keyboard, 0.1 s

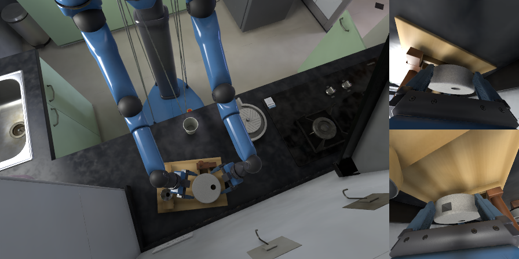R -13 981 52, 56 82 -9, 15 0 99, 94. L 114 982 72, -52 82 -25, 44 0 -90, 94. Base. Camera 1036, 0 95 32, 100 0 0

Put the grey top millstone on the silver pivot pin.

R> d4 w1 x6 L> a4 x6
